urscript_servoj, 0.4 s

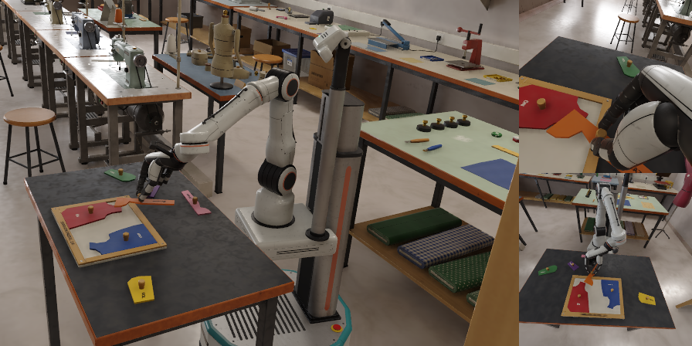R joints -30 -2 115 -72 82 116, 570 93 888, 42 3 -91, 14 -99 3, 2, tips 22 50 177, 22 84 178, 9 62 97, -14 59 86, -31 57 78. Torso joints 294. Base. Camera 754 1751 1711, -31 -86 -40, -95 30 8
servoj([-0.5297, -0.0303, 2.0074, -1.2615, 1.4353, 2.0251])
rq_move(251)
set_thumb([0.022, 0.050, 0.177])
set_index([0.022, 0.084, 0.178])
set_middle([0.009, 0.062, 0.097])
set_ring([-0.014, 0.059, 0.086])
set_little([-0.031, 0.057, 0.078])
set_torso([0.294])
set_base([0.000, 0.000, 0.0000])

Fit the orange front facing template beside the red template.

servoj([-0.5245, 0.1460, 1.8084, -1.3009, 1.7259, 2.0722])
rq_move(255)
set_thumb([0.023, 0.054, 0.176])
set_index([0.022, 0.081, 0.177])
set_little([-0.030, 0.056, 0.078])
